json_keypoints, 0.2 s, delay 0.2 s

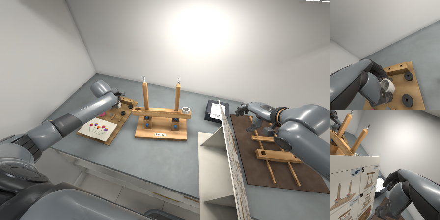R 556 -186 215, 14 9 -99, 85 49 17, 56, tips 17 10 123, 27 82 124, 6 83 124, -16 83 121. L 601 475 73, 0 0 -100, -90 -44 0, 33, tips 16 -21 123, 26 -71 125, 6 -71 124, -13 -42 57. Base. Head 17 49. Camera 125 24 685, 63 20 -75, 30 -95 0
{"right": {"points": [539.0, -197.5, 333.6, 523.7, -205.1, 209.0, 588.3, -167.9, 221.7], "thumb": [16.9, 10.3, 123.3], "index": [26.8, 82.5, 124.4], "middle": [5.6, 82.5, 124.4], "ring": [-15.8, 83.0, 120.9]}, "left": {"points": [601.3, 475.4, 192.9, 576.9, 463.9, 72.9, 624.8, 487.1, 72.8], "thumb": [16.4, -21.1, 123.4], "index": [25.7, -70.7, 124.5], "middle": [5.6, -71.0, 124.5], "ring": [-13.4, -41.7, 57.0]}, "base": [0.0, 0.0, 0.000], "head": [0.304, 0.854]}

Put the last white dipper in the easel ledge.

{"right": {"points": [538.8, -197.7, 333.7, 523.6, -205.3, 209.0, 588.1, -168.1, 221.8], "thumb": [16.9, 10.3, 123.4], "index": [27.1, 82.3, 124.4], "middle": [5.6, 83.1, 124.5], "ring": [-15.8, 83.4, 120.8]}, "left": {"points": [594.9, 422.7, 261.4, 572.0, 413.1, 142.5, 606.4, 429.4, 140.6], "thumb": [17.4, -31.2, 121.5], "index": [25.7, -64.8, 123.5], "middle": [5.6, -66.2, 123.3], "ring": [-13.4, -42.4, 56.3]}, "head": [0.306, 0.853]}
